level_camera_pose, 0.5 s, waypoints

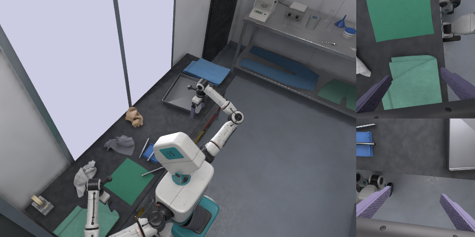R 215 1349 1156, 0 100 0, 58 0 81, 128. L -357 1471 525, 0 100 0, 84 0 -54, 128. Base. Camera 1639, 4 78 62, 100 -6 0
R554837539500600500558500581128 L411868381500600500584500446128 B500500500

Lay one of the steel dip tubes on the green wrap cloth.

R532867528494598479546521586128
